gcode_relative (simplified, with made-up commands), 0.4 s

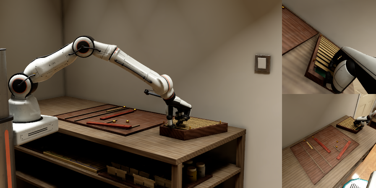R 512 -618 866, 7 -1 -100, 97 -23 7, 7, tips 24 47 155, 25 85 156, 9 64 89, -15 61 79, -31 59 72. Base. Camera -1377 -1425 1414, 87 47 -18, 47 -88 0

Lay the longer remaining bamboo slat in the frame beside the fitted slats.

G91 G1 X-0.1 Y0.0 Z9.3 A0.3 B0.7 C0.0 S7.0
M100 (ring) 1.4 -0.5 0.3
M100 (little) -1.7 0.1 0.0
